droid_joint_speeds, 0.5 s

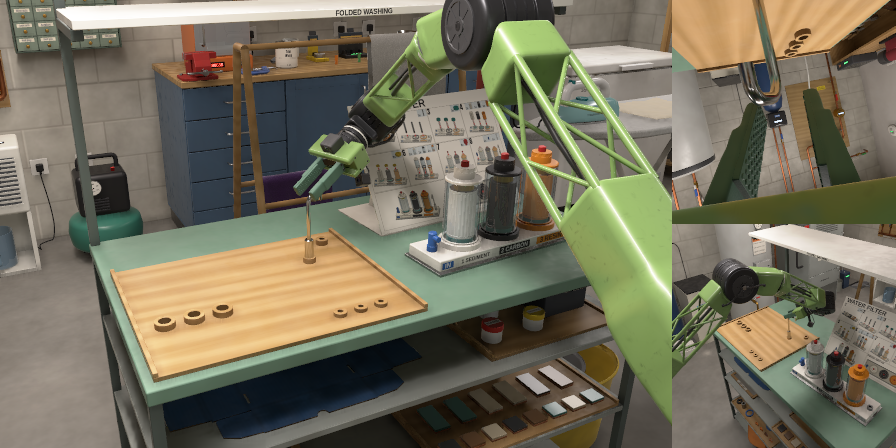R joints -12 50 74 51 92 49, 878 372 155, -53 68 -50, -79 -61 0, 33. Torso joints 546. Base. Camera -344 489 592, 92 -13 -38, -15 -99 0

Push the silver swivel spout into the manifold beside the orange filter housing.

[0.00, 0.09, 0.05, -0.01, -0.07, -0.12, 0.69, 0.000, 0.000, 0.000, 0.000]
